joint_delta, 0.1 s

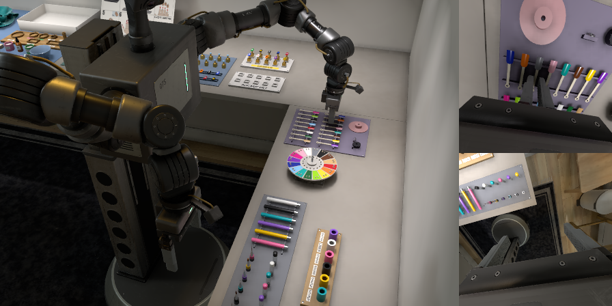R joints -8 136 5 124 -56 33 140, 369 -462 284, 0 0 -100, 0 -100 0, 110. L joints 99 49 -122 86 -65 8 -52, 538 448 28, 0 -1 -100, 3 -100 1, 10. Torso joints 676. Base. Camera 691 -995 1023, -29 72 -63, 94 34 -3

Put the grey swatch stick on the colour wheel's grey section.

L491499500497507496498500 B500500500
